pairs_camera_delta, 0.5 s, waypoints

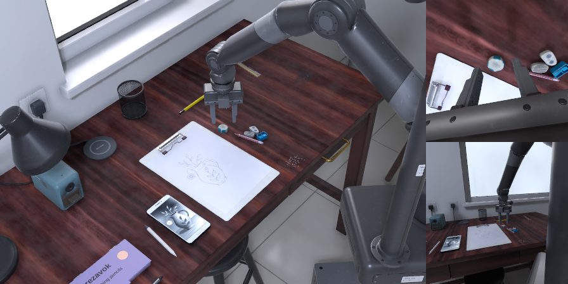R 33 -72 1751, 3 72 69, 100 -5 0, 50. Camera 1207, -4 -72 -69

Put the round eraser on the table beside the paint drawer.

position x=-3 y=+23 z=+14 rotation rx=-0.5 ry=-0.1 rz=+0.1
